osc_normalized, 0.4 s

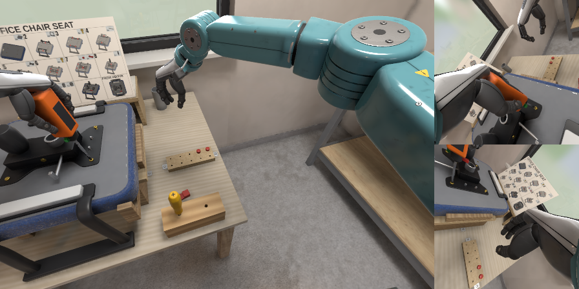R 625 48 317, 0 0 -100, 66 75 0, 26, tips 15 26 124, 23 67 125, 6 67 125. L 521 295 369, 4 1 -100, -94 34 -4, 34, tips 24 -20 124, 23 -71 125, 5 -67 124. Base. Camera 151 -11 645, 66 -9 -75, -14 -99 0

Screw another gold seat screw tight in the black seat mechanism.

[0.000, 0.000, 0.000, 0.000, 0.000, 0.000, 0.45, 0.000, 0.000, 0.000, 0.000, 0.000, 0.000, 0.000, 0.000, 0.000, 0.000, 0.000, 0.000, 0.000, 0.000, 0.000, 0.61, -0.011, -0.001, 0.004, 0.000, 0.000, 0.000, -0.001, -0.006, 0.006, 0.000, 0.000, 0.000]
